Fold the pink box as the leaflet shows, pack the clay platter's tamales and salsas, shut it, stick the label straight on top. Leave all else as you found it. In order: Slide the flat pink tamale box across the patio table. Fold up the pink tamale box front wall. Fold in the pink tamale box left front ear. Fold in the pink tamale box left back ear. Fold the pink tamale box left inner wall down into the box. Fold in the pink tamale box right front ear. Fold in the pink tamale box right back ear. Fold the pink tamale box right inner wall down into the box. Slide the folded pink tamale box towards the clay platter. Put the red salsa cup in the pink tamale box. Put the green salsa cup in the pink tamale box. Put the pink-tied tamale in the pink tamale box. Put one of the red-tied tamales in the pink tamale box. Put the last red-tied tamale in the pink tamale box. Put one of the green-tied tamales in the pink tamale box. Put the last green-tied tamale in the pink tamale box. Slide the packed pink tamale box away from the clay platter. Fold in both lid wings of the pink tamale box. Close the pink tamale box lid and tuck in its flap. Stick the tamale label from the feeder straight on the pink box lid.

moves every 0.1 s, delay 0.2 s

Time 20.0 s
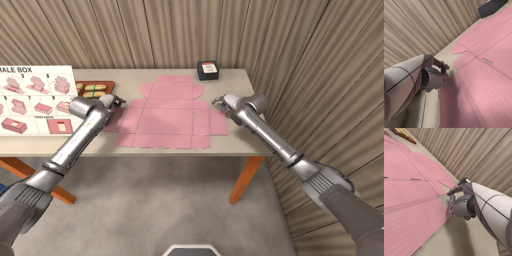C549 R538652407487596524454473585000t527586602i531619631m506544570r489541564e596620295 L406652407502596527493527404000t527415603i530386634m505456570r489460563e390619282 E500549

R498509496 L503509496
R495505493 L506505493i501496498
R493503491 L508504491i502497498
R493502490 L508503489i502498497
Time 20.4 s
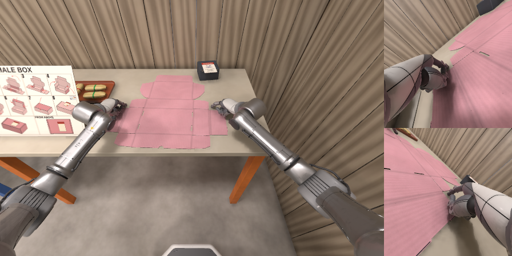C549 R537656406487596524454472585000t527586602i531620630m506544570r489541564e594622294 L407656406502596528494528404000t527415602i530382633m505456570r489460563e391621281 E500549

R499501490i500497501 L509502488499502500500
R507500489 L510501487499504500500i501504498
R515500485499498499500i500496502 L511500484498507500500i501502498
R520499481498497499500i500495502 L513499481498510501500
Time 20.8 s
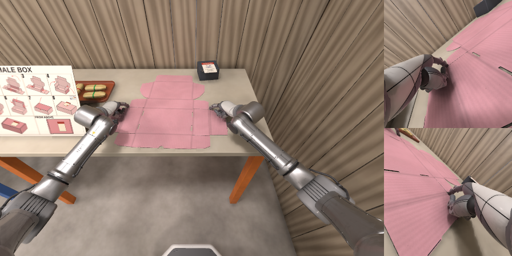C549 R536656402487596525455472585000t527586602i531621630m506544570r489541564e595624291 L410656401503596528492528404000t527415602i530379629m505456570r489460563e391623277 E500549

R524499477497497498500 L516498477497512501500i502502500
R526499476497497498500 L517498475497513501500
R527499475497496498500i501495502 L518497474497513500500
R528499474496496499500i501495502 L518497474497514500500i502503502
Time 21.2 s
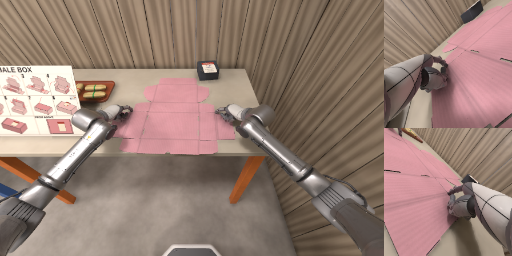C549 R545656394488597523451474583000t527586602i531620631m506544570r489541564e605623285 L416656393505597525477525406000t527415602i531380628m505456570r489460563e384621272 E500549

R528500474496496498500i501495502 L518498474496514500500
R527500475496496498500 L519498475496513501500i502503502
R527500475496496498500 L519498475497513501500
R527500475496496498500 L519499476497513501500i502503502
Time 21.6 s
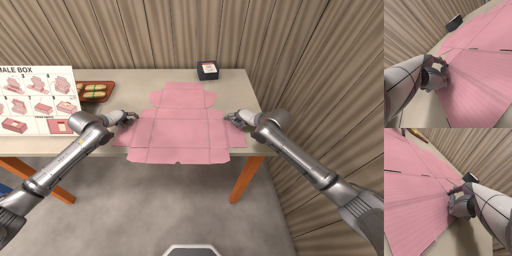C549 R556655384488598519446478581000t527586602i531619631m506544570r489541564e618618277 L424655382508598520460521411000t527415602i531381629m505456570r489460563e377616269 E500549

R523500478497496498500 L516499479497510501500i501505503
R518500482 L514499483497506501500
R514501486498499499500i500495502 L511500486i501504502
R511501489498499499500i499494502 L509501488i501502501
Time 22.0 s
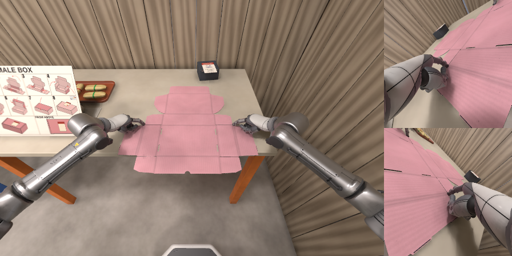C549 R565655375489598516442481579000t527586602i532619631m506544570r489541564e627613271 L431654374509598516448519417000t527415602i531382631m505456570r489460563e374614267 E500549

R506501493 Li501502501
Ri499494502 L502501497i501502501
hold
R501501499i500494502
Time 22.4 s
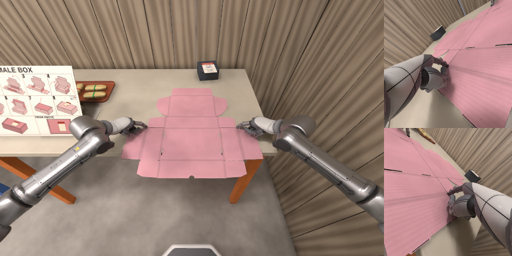C549 R567654373489598515442481579000t527586602i531619631m506544570r489541564e629612268 L433654371510598515447518417000t527415602i531381631m505456570r489460563e374615265 E500549

R501500499 L500499500
R501492499 L501487500
R501483499 L502475499500502500500
R501476503499499499500 L509473494501508499500i500500501
R500475509499497499500i500503499 L516479487502514498500i499498499
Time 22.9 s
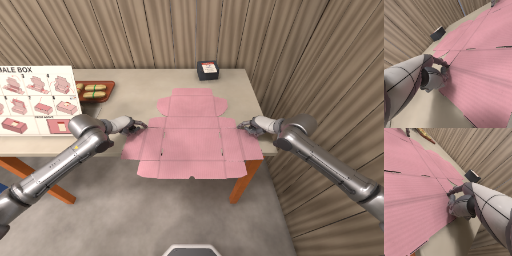C549 R568651372489598514442482579000t527586602i531614633m506544570r489541564e630610269 L433650370510598515447518417000t527415602i532383632m505456570r489460563e372612266 E500549

R499480520500494499500i500505498 L520488483503517497500
R498487530500491500500 L521492483503518496500
R498491536499489500500 L523496480503519496500
R499491537499489500500 L524498476503519496500
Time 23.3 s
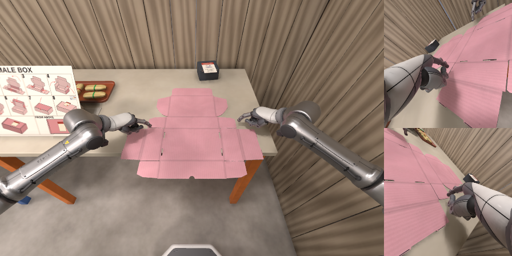C549 R567644380489599513435483574000t527586602i531618631m506544570r489541564e631603279 L441644365516597516430523432000t527415602i531382631m505456570r489460563e368606267 E500549

R501495536501490501500 L524501467502518496500
R504500535502490502500 L523505458502516496500
R510508532504492503500 L521508452502513496500
R514513529505494505500 L520511450501511496500
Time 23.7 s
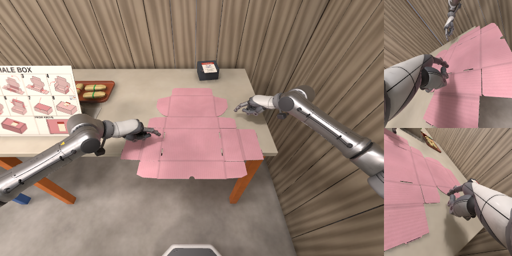C549 R568643395486598511425482563000t527586602i531618631m506544570r489541564e625597293 L452644352525596515417529452000t527415602i531381631m505456570r489460563e364602264 E500549

R518519526505495506500 L519512450501510496500
R517519524505495506500 L518511453501509497500
R511513514 L511507469500506498500
hold
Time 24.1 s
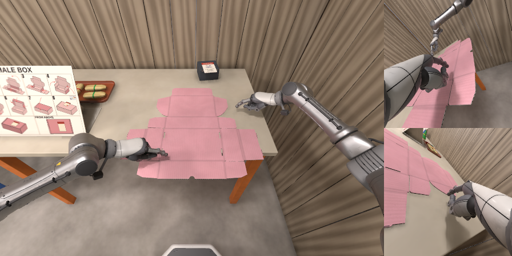C549 R573650407477596515421472555000t527586602i531618631m506544570r489541564e616598302 L460649332531594513412533466000t527415602i531381631m505456570r489460563e362604254 E500549

hold
hold
R500499499
hold
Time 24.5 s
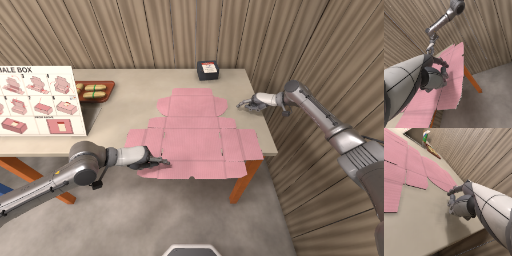C549 R574651409476596516421471555000t527586602i531618631m506544570r489541564e614598303 L461650329532594512412534467000t527415602i531381631m505456570r489460563e362604253 E500549

R499499499 L500500499
L500501499
R499499499
hold
hold
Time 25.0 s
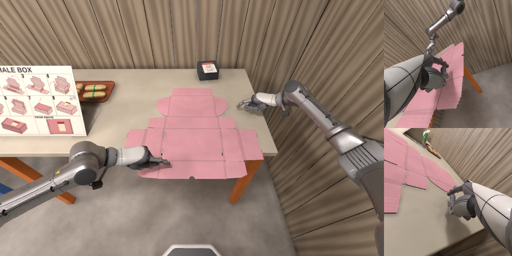C549 R574651409476596516421471555000t527586602i531618631m506544570r489541564e614598303 L461650329532594512412534467000t527415602i531381631m505456570r489460563e362604253 E500549

hold
Ri500503499m500499500
Rt500503501i500511495m500496514r500498507
Rt502513501i499524485m500521554r499505540
Rt503518499i498528481m499580563r496551566
Rt503516496i497520484m499617527r493604542
Rt501507497i498509492m499594491r493603504
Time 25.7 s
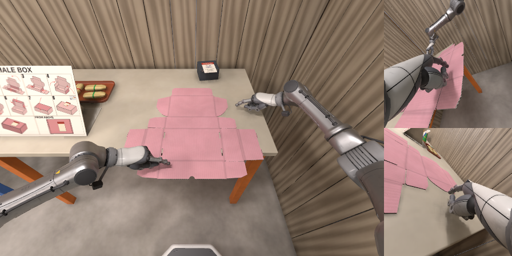C549 R574651409476596516421471555000t528593605i531636621m505548609r489538590e614598303 L461650329532594512412534467000t527415602i531381631m505456570r489460563e362604253 E500549

Rt501503498i499504496r496561480
Rt500502499m500512490r499519487
Ri501506493m500508491r500509492
R501504500501499501500t500501499r499507493 L500502499
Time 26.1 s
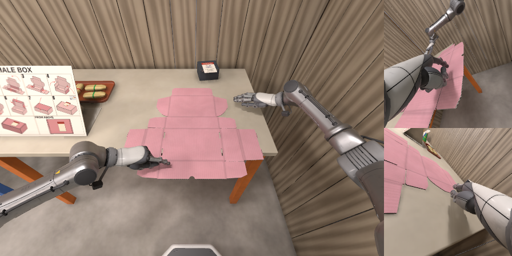C549 R574651409476596516421471555034t530604602i528650611m505658618r481649613e614598303 L461650329532594512412534467000t527415602i531381631m505456570r489460563e362604253 E500549

R503512502502499502500m500504496 L500507499
R504518504502498503500i500500499 L500512499
R504521505502498503500 L500513499
R502516504502498502500i500500499 L500513500
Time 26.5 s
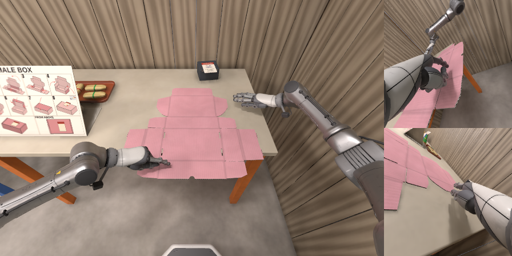C549 R575655410473595518421468553038t531605601i529652609m505665610r481656605e611599305 L461653329532594512412534467000t527415602i531381631m505456570r489460563e363605253 E500549

Ri500504494 L500513499
R500500499 L500513499
L500513498
R492499499 L501511499
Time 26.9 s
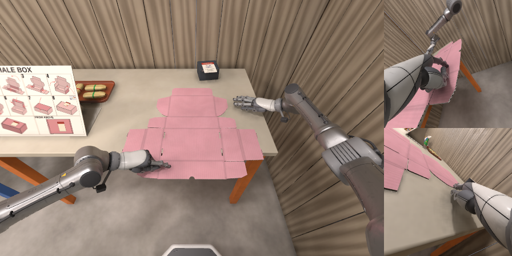C549 R575660411471594519421466550037t531605601i528651610m505665610r481656605e606600308 L461658329532594512412534467000t527415602i531380630m505456570r489460563e364607252 E500549

R477499500 Li500502501
R465499500500499500500i501503496
R461498500500498501500
R467496501502496503500 Li500503501
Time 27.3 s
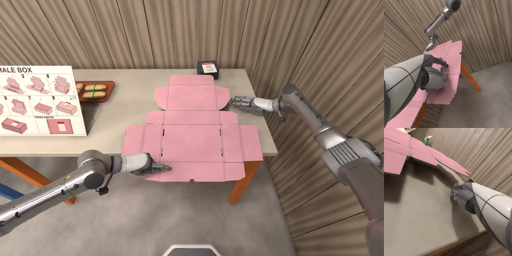C549 R569660412471594518421466551037t531605601i528652609m505665610r481656605e605601307 L461661329533594512412535467000t527415602i531380630m505456570r489460563e364608252 E500549

R476492504505494507500
R487491504505494508500 L501493500500499501500i500503502
R494494502503496505500 L502481500500497501500i500503502
R498498499 L507471502500494502500
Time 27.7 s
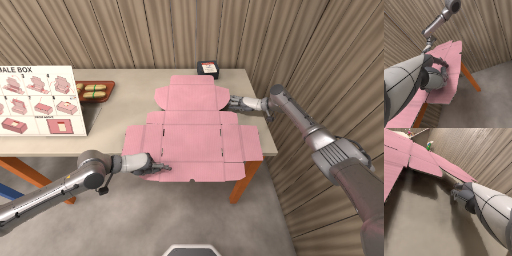C549 R557658413464591520420459544037t531605601i529652609m505665610r481656605e599602310 L461661329532594512412534467000t527415602i531381631m505456570r489460563e365608252 E500549

L514469505499490502500i500499499
Rm500501499 L524474513499485502500
L533481522499480502500e553553507
L539485529499477502500e569558514
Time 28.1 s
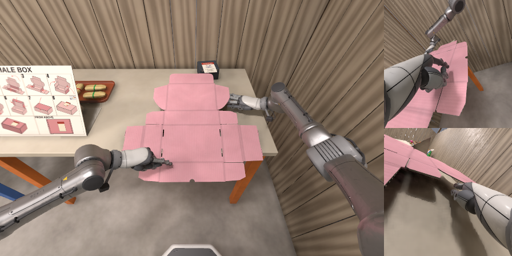C549 R556657413461590520420456541037t531605601i529652609m505665610r481656605e598602311 L465650331529595514415532457000t527415602i531383632m505456570r489460563e370615252 E500549

L541487530499476503500
L540491529499476503500
L538496527499477503500
L530504520499481502500
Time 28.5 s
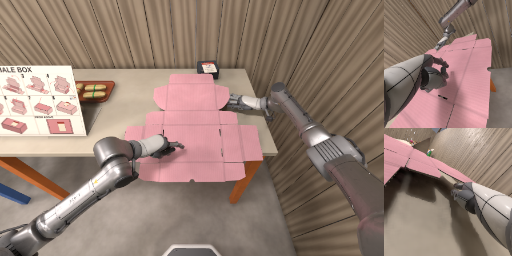C549 R556658413462590520420457542038t531605601i529652609m505666610r481656605e598602311 L479645343521596519432528432000t527415602i531381631m505456570r489460563e399635259 E500549

L519513510500488502500
Rm501500500 L509519503500493501500
L505521499500495501500
L503521499500496501500
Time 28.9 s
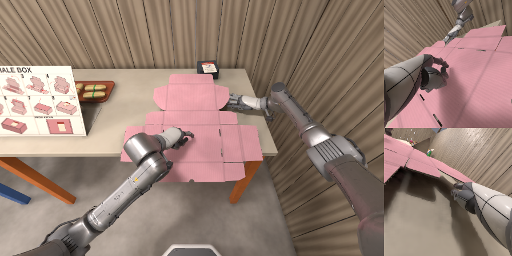C549 R556658413461590520420456542038t531605601i529652609m505666610r481656605e598602311 L489648350513597521449525418000t527415602i531381631m505456570r489460563e416642260 E500549

L504521500500496501500
L503519500
Rm500500499
Ri500504495 L500507499499500501500
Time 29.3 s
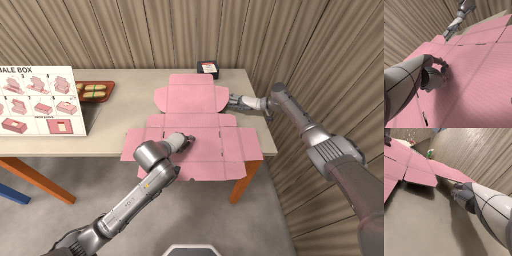C549 R556658413462590520420457542037t531605601i529651609m505665611r481656605e598602311 L491655351512597522455525415000t527415602i531378629m505456570r489460563e420644256 E500549

Rm500501499
Rm500501499 Li501506503
Ri500499500 Li501507503
R497491495501499502500i501502497m500502498 Li501508503
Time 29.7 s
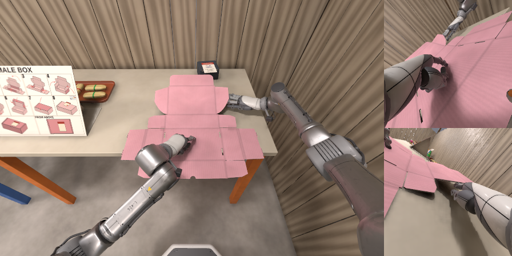C549 R556658414462590520420457542037t531605601i528652608m505665611r481656605e597602312 L491656351513596524455527415000t527415602i531376629m505456570r489460563e421644255 E500549

R493480487502496504500i501504496m500502498 L500506500i501510504
R491473480502494505500i501504495m500502497e520503486 L500506501
R489471475502492504500m500500499 Li500510504
R490471472501491501500m500500501 L500506501i500512504
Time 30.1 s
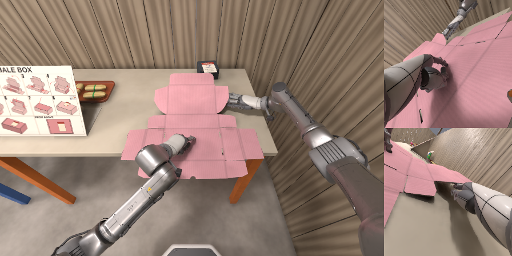C549 R554653410458589520420454539037t531605601i526651610m505666610r481656605e603603307 L491656351513596524456528415000t527415602i531377629m505456570r489460563e421644255 E500549

R490471469500490499500i504503496m500500501 Li500512504
R492475468499490496500i505504495 L500507500497500502500i500512504
R494479469498491493500i506505494m500501499 L500508500498499502500
R497482470497492491500i505504494m500502498 L500509499500499501500i500512504
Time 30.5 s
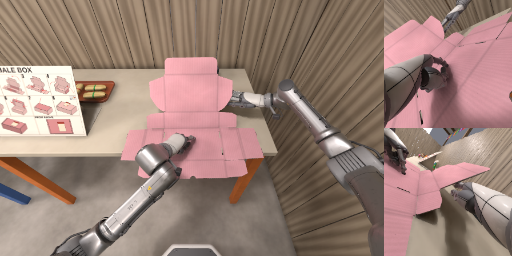C549 R551641399455588516417453529038t531605601i526652607m505666611r481656605e612602301 L491656352514596525456528415000t527415602i531379630m505456570r489460563e421644255 E500549

R498483470497493490500i504503496 L500509499500499501500
R498486470497494490500m500501498 L500509499500498501500
R499490470497496490500 L500508499500498501500i499512504
R500493470497498489500i502501498m500499500e518485492 L501509499500498501500
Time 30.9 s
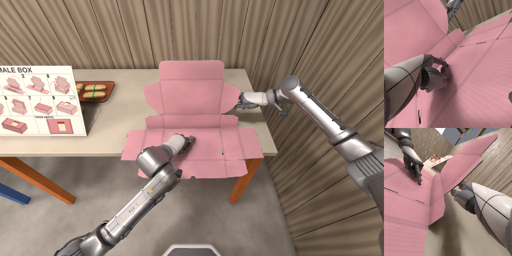C549 R550634386466594509409465522040t530605601i530657602m505666610r481656605e621597297 L491656352515595528458532415000t527415602i532380630m505456570r489460563e422645252 E500549

R501494471498498489500i501500499 L501509500500499501500
R500496471498498488500i499498502 L500508499500499501500i498512504
R500501471497499487500i498498504 L499509499501499501500
R500504472497500487500i497498504 L499509499501500500500i499511504
